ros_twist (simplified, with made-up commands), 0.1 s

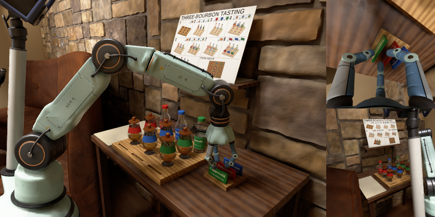R 435 -353 77, 8 0 -100, 99 -6 8, 32, tips 0 -24 147, 21 12 146, -21 12 147. Base. Camera -148 -772 486, 60 75 -29, 78 -63 -1

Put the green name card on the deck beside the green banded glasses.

twist: {linear: {x: -0.002, y: 0.001, z: -0.073}, angular: {x: 0.00, y: 0.00, z: 0.00}}
gripper: {position: 0.024}
thumb: {thumb_x: 0.000, thumb_y: 0.014, thumb_z: 0.000}
index: {index_x: -0.014, index_y: -0.002, index_z: 0.000}
middle: {middle_x: 0.019, middle_y: -0.006, middle_z: 0.000}
cmd_vel: {linear: {x: 0.000, y: 0.000}, angular: {z: 0.00}}
